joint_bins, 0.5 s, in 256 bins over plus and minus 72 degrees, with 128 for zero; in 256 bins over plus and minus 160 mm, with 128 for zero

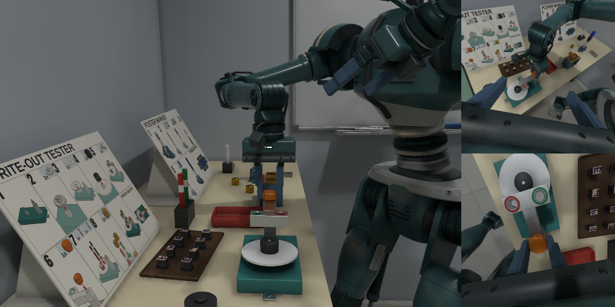R joints 73 25 -87 108 -105 91 27, 385 -46 142, 0 0 -100, 83 -56 0, 31. L joints 33 54 -4 141 -79 81 -10, 322 132 370, 24 -76 -61, -97 -25 -6, 110. Torso joints 457. Base. Camera 804 661 402, -41 -89 -20, -90 43 -3

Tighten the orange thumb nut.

122 128 135 128 123 134 227 1 128 128 128 128 128 128 128 255 128 128 128 128
